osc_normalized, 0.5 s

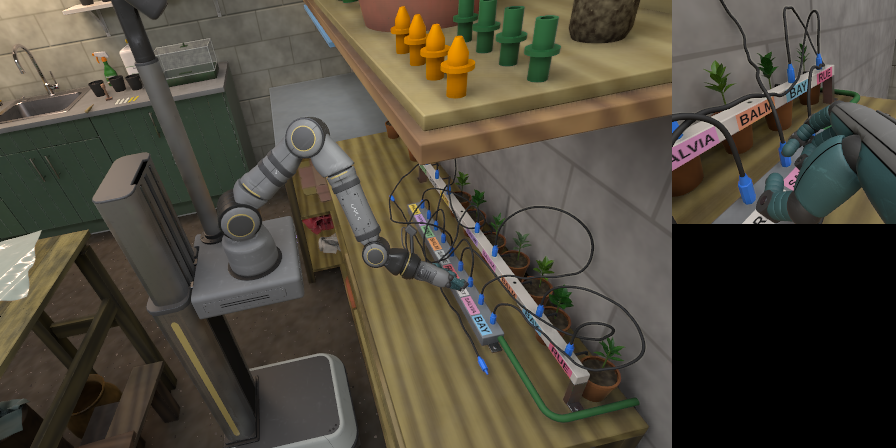R 557 -202 77, 79 18 -58, 30 -95 11, 11, tips 14 23 91, 14 56 92, 6 36 62. Base. Camera 238 -866 814, 5 80 -60, 98 -16 -13

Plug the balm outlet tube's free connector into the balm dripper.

[-0.165, -0.146, 0.522, -0.376, 0.311, 0.296, 0.73, 0.000, 0.000, 0.000, 0.000, 0.000, 0.000, 0.000, 0.000, 0.000, 0.000, 0.000, 0.000]
